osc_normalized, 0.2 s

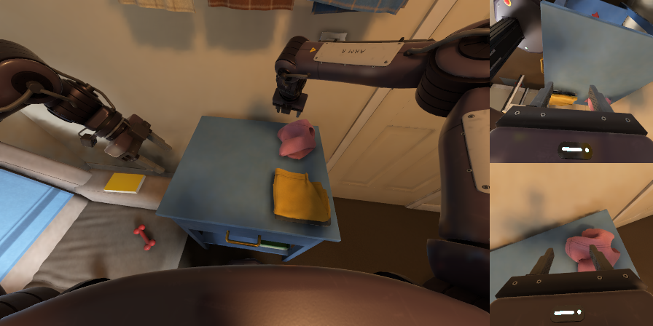R 696 -189 157, 48 -23 -85, -42 -91 0, 70. L 429 231 196, 0 -50 -86, 100 0 0, 70. Base. Camera 130 0 564, 60 -1 -80, -2 -100 0

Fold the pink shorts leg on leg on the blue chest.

[0.004, 0.000, -0.019, 0.000, 0.000, 0.000, -0.27, 0.000, 0.000, 0.000, 0.000, 0.000, 0.000, -0.27, 0.000, 0.000, 0.000]
